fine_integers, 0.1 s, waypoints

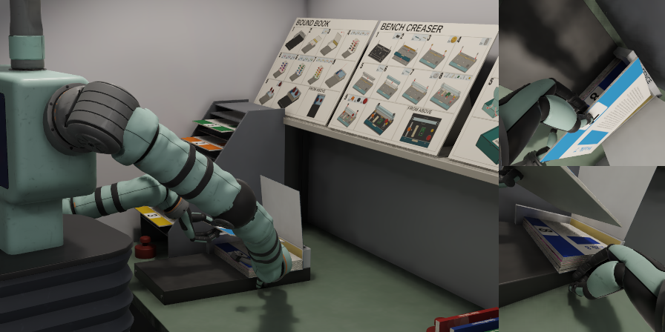R 549 -12 846, 3 58 -81, 89 35 29, 5, tips 13 30 105, 18 48 105, 3 48 105. L 504 111 963, 97 -21 -13, 13 -3 99, 0, tips 13 -34 104, 17 -44 104, 4 -44 104. Base. Camera -561 -1433 1507, 59 78 -20, 80 -60 0
54896,-1184,84564,-14461,-23304,-7729,521,1285,3037,10476,1779,4815,10528,324,4823,10504,50379,11104,96342,14022,11377,9990,0,1305,-3403,10384,1678,-4420,10404,406,-4408,10399,0,0,0

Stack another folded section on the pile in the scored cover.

54984,-723,84769,-14339,-23306,-7795,1145,1296,3045,10477,1964,6026,10780,324,4860,10483,50575,11092,94576,14110,11571,10005,0,1659,-6261,8779,1595,-2770,9556,427,-3494,9959,75,12,3
